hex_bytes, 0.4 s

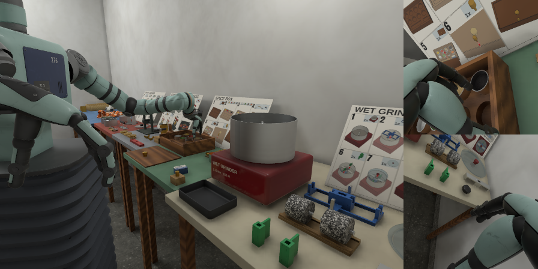R -159 103 228, 0 100 0, 99 0 10, 81, tips 13 -10 103, 18 89 104, 3 90 105. L -27 267 1065, 0 100 0, -41 0 -91, 39, tips 13 -4 104, 13 -75 106, 5 -36 62. Base. Camera 364, -1 24 97, 100 2 0

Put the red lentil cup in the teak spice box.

800800800800800800000800800800800800800800800800BA7AA0821800800800826800800800800800800800800800800800800
